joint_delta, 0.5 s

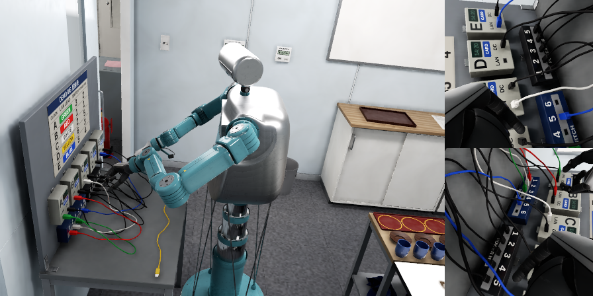R joints 40 38 -70 109 -6 -55 4, 515 -143 160, 68 -38 -62, 49 87 0, 13, tips 15 27 125, 15 67 125, 7 44 74. L joints 60 34 -82 106 5 -69 20, 547 143 200, 54 49 -68, -67 74 -1, 13, tips 15 -27 124, 15 -67 125, 7 -44 74. Torso joints 418. Base. Camera 166 1502 1138, -4 -89 -46, -99 -1 10

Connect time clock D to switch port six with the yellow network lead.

R437448540502408319587501t500499500i500500500m500500500 L426575517598431346597499t500500500i500500500m500500500 T501
